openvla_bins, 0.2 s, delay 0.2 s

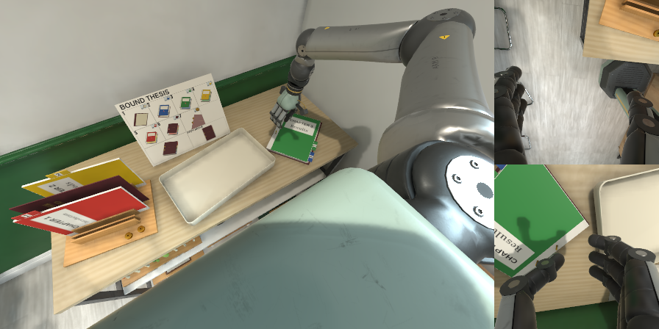R 151 -189 806, -13 55 83, -84 39 -39, 30, tips 0 -25 145, 23 23 147, 0 23 147, -23 23 147. L -669 295 314, 0 52 85, 85 -44 28, 126, tips 0 76 145, 23 -74 147, 0 -74 147, -23 -74 147. Base. Head -32 58. Camera 1555, 0 -52 -85

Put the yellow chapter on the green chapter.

82 133 115 132 113 99 60 128 128 128 128 128 128 128 128 128 128 128 128 128 128 128 128 128 128 255 128 128 128 128 128 128 128 128 128 128 128 128 128 128 128 128 128
